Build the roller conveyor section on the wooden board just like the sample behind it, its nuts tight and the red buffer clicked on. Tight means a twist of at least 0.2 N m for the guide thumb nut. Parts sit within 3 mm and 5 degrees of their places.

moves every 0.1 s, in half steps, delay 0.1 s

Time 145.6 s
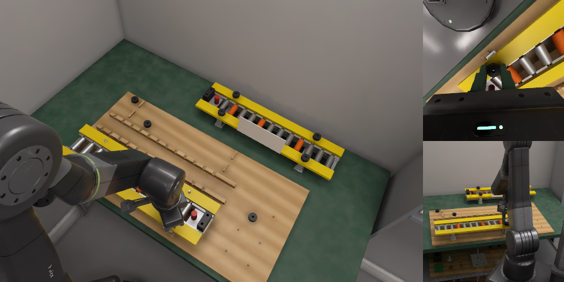C557 R486705323500600500480500598025e450567290

R498498499500604500500
R498498499498604501500
R498498499498604501500
R498498499500604500500
R498498499500604500500
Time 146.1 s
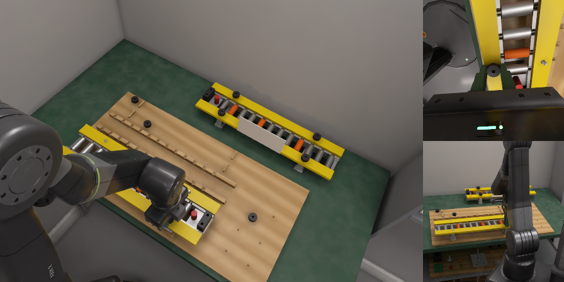C557 R486705323500600500563500577025e450567291

R498498499500604500500
R498498499500602500500
R498498499500590500500
R498498499500570500500
R498498499500540500500
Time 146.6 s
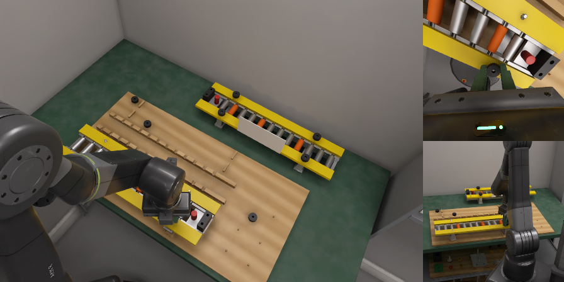C557 R486705323500600500599500488025e450567291

R498498499500514500500
hold
hold
R498498499500500500510
R498498499500500500509
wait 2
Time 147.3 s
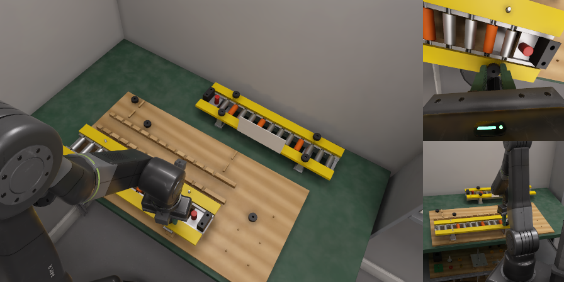C557 R486705323500600500597500476025e450567291

hold
hold
R500500500500484500500
R500500500500458500500
R498498499500430500500
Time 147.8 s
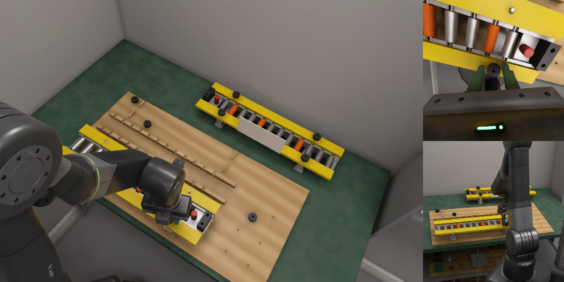C557 R486705323500600500600500491034e450567291

R498498499500410500500
R499500498500400500500
R500500500500396500500
R498498501500396500500
R498498499500396500500
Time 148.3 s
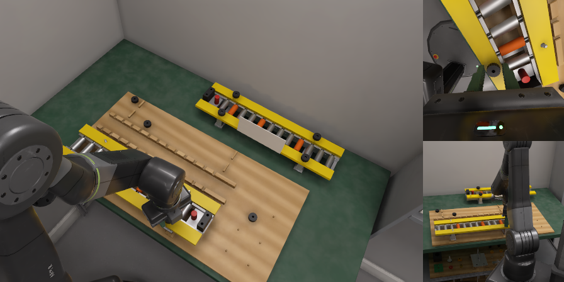C557 R486705323500600500574500567034e450567291

R499500498500396500500
R499500498500396500500
R498500501500396500500
R498498501500394500500
R499498498500394500500
